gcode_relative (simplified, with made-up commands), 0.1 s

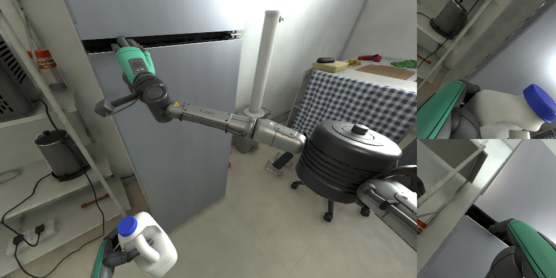R 687 240 485, 77 53 -36, 29 20 93, 96, tips 15 -12 123, 21 106 124, 4 106 125, -13 107 121, -29 104 102. L 403 192 125, 70 -69 -18, -68 -72 13, 61, tips 5 -5 123, 21 -80 125, 4 -82 126, -12 -86 121, -27 -89 109. Base. Head 0 24. Camera 200 1 610, 79 0 -61, 0 -100 0

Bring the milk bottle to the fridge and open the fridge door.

T1 G91 G1 X3.7 Y2.8 Z-0.1
T2 G91 G1 X0.0 Y0.0 Z0.0 A0.0 B0.0 C0.0 S45.7
T2 M100 (little) 1.4 -0.2 -0.9
